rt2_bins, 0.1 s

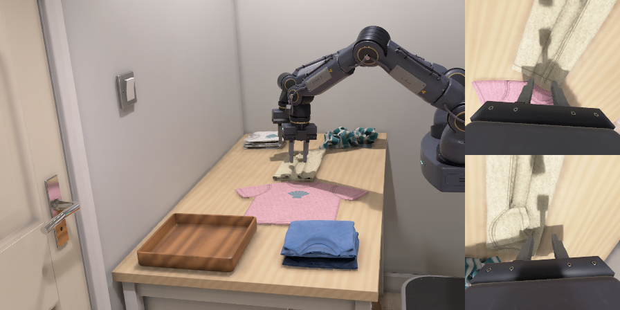R 662 -105 77, 7 0 -100, 94 33 7, 37. L 582 111 73, 9 0 -100, -93 -35 -8, 35. Base. Camera 265 1873 634, 29 -92 -28, -96 -27 -8

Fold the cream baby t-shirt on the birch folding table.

0 128 132 128 128 127 140 170 126 128 128 126 124 139 173 128 128 128
